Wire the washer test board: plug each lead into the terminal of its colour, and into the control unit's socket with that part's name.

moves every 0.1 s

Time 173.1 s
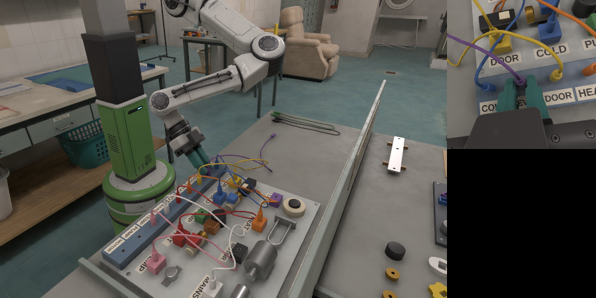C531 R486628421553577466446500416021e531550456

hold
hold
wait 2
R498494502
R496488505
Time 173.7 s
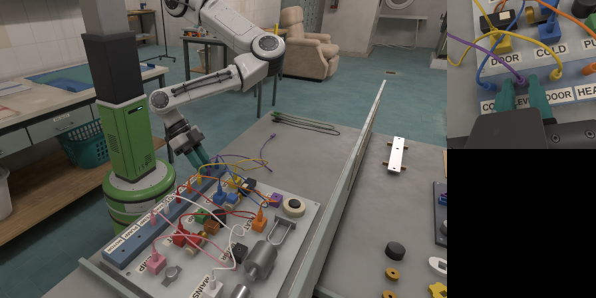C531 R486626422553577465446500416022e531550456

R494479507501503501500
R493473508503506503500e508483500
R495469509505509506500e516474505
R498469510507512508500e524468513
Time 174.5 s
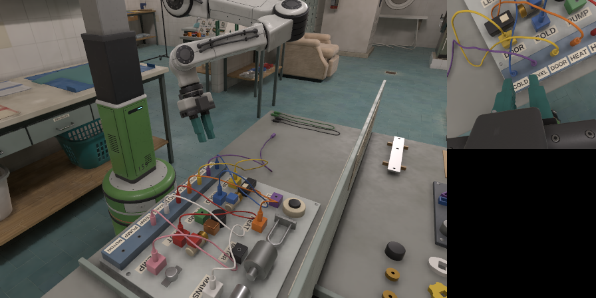C531 R488605432526591468422500437022e547528468

R520492524511515508500e526464548
R522496525511515507500e521463547
R523499526511515507500e515465545
R523500526511515506500
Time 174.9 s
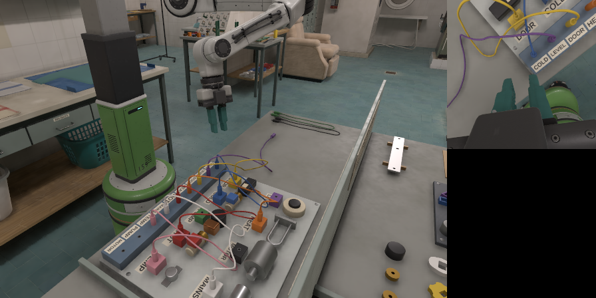C531 R497604442511597479410500456022e556513488

R523500526512515505500
R523500527512516505500
R524501527513516504500
R524502527513516503500
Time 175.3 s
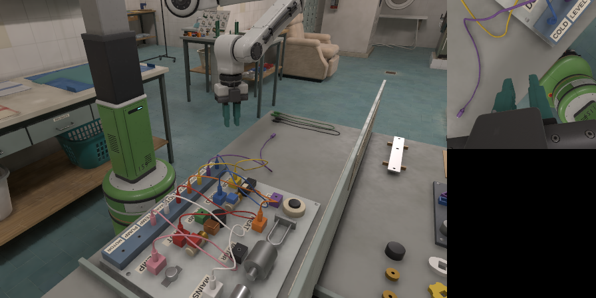C531 R507604453502600495403500477022e558502502

R524504526513516502500e499484513
R524506527513515502500e499488510
R524508527513515501500e499494506
R524510526513516500500e502504508
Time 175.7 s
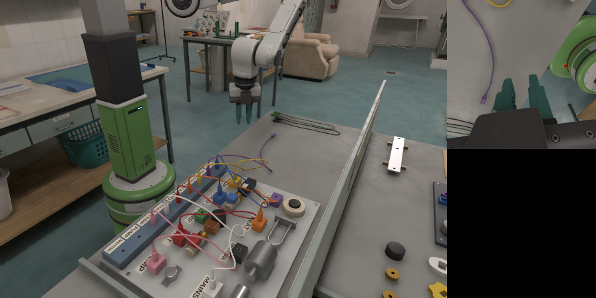C531 R517607465500599513400500499022e558497507

R523512525513516500500e503515508
R523514524513516499500
R523516524513516498500e501514495
R523517523513516497500e502522499
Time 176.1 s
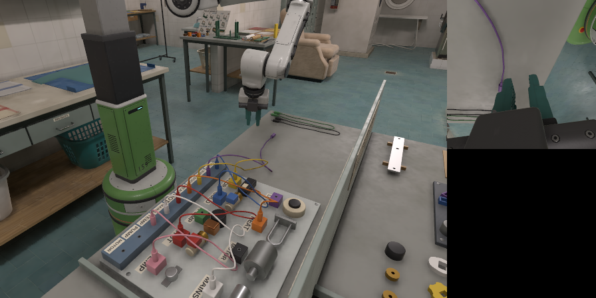C531 R527613475507595531402500522022e559503508

R523518523513515496500e503528504
R523518522512515495500e502531505
R524518521512515495500
R523517521511515495500
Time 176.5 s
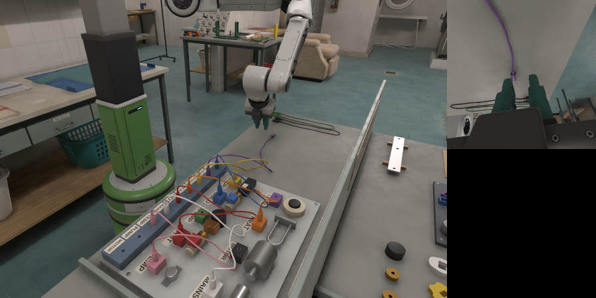C531 R537621484520587544410500543022e560514509

R522516519509513495500e499532516
R518515517507509495500e499536525
R513511513504505497500e498523516
R508506507
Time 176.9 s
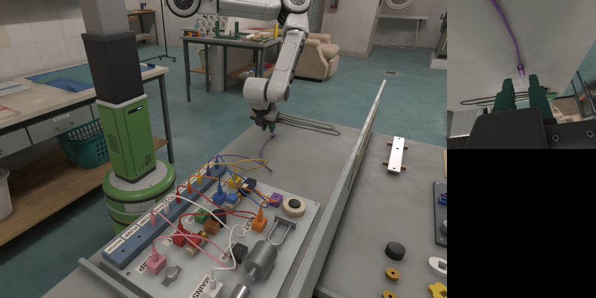C531 R543626490530582548415500553022e559524515

R503503503
R501501501
hold
hold
R501501502502500499500e499505498
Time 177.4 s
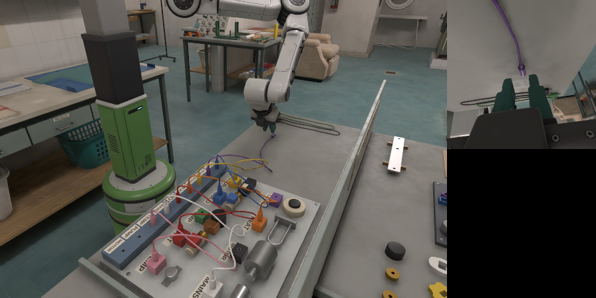C531 R544627491530582548415500553022e559524515

R503503505504500497500e499510500
R505506509507500495500e497519498
R507509512510500494500e497520492
R508511514512500493500e497519485
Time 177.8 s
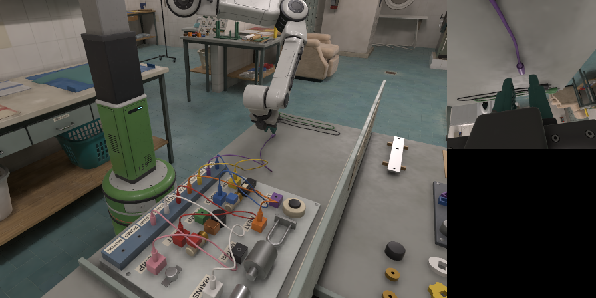C531 R546629494535575556415500553022e558531514

R508513513511500493500
R507514511508500494500
R505515509505501497500
R503512505
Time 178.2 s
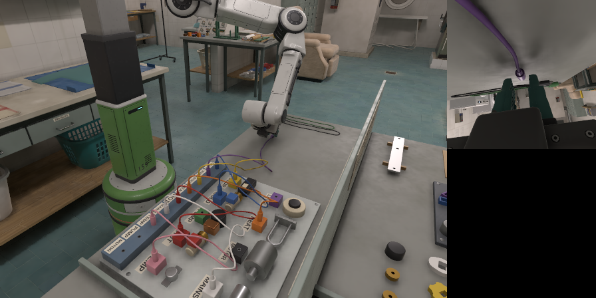C531 R549635499541565564415500553022e557538509

R501508502501500499500
hold
R500501500500500500500
hold
R500500500500500500478
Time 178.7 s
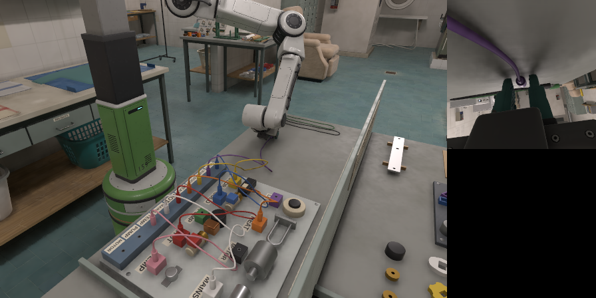C531 R550637499541564565415500553022e556539508

hold
hold
hold
hold
hold
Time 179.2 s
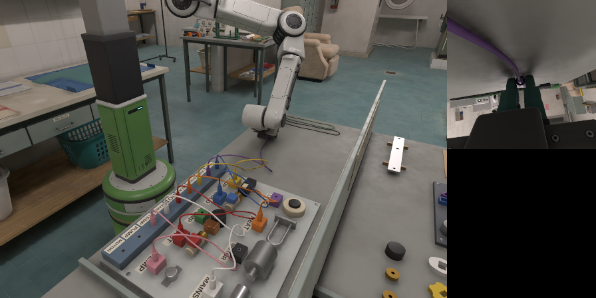C531 R549637499541564565415500553012e556539508

hold
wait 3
R500496499
R499490497499500501500
R498480493497497502500
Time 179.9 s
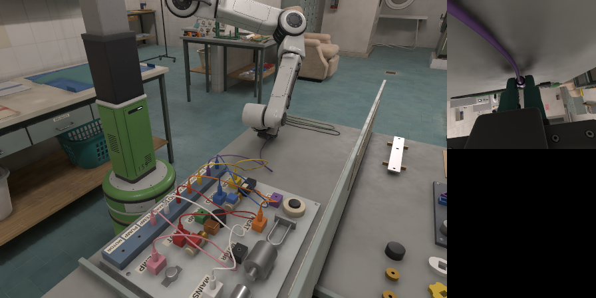C531 R549636499541564565415500553012e557538509

R497473488494495503500
R495470483491492505500
R494470480489490506500
R494470478487488506500e503476520
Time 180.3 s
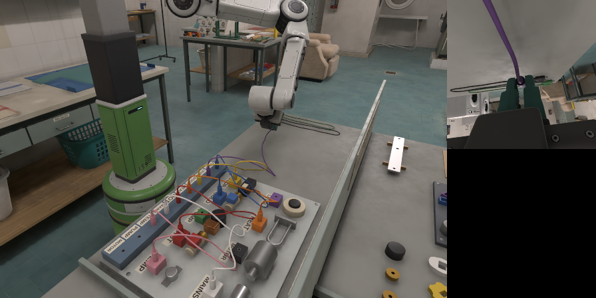C531 R548624492530574560410500544012e559529515

R493470476486488506500
R493471474485488506500
R493473473485488505500
R493476470485488504500
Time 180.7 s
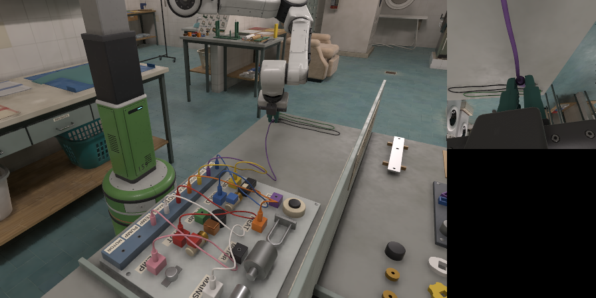C531 R545612481514587547404500528012e559522523

R493479466485488503500
R493484463485488503500
R492489461485488503500e500504501
R492493460484488502500
